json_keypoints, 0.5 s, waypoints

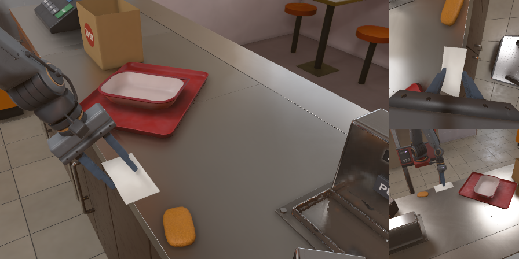R 483 109 15, 45 -10 -89, -89 -3 -45, 51. Camera 332 -501 550, 40 72 -56, 88 -48 1
{"arm": {"points": [429.4, 120.6, 121.7, 514.8, 109.7, 30.9, 451.8, 107.3, -0.7]}}

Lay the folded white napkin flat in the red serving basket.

{"arm": {"points": [441.6, 121.1, 145.3, 509.2, 109.5, 45.6, 481.8, 108.5, 31.9]}}
